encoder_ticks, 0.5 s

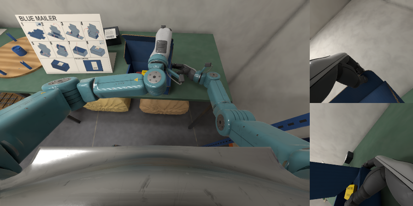R joints 37 6 1 44 91 -65 10, 583 -92 883, -9 99 10, 91 12 -39, 96, tips 16 -12 123, 21 106 124, 4 107 125. L joints 62 12 -83 105 -41 -81 84, 555 -42 1082, 87 -10 -48, -47 5 -88, 0, tips 15 -40 124, 21 -51 126, 5 -52 124. Torso joints 332. Base. Head 0 63. Camera 122 0 1367, 45 0 -89, 0 -100 0
2472,2113,2064,2549,3083,1309,2165,96,16,-12,123,21,106,124,4,107,125,2749,2184,1102,3242,1585,1121,3009,0,15,-40,124,21,-51,126,5,-52,124,332,0,0,2048,2048,2765

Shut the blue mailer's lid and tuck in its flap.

2475,2113,2064,2543,3083,1307,2163,96,15,-12,123,21,105,124,4,105,125,2667,2146,968,2998,1199,1082,3294,0,21,-79,100,18,-24,110,5,-41,117,332,0,0,2048,2048,2764
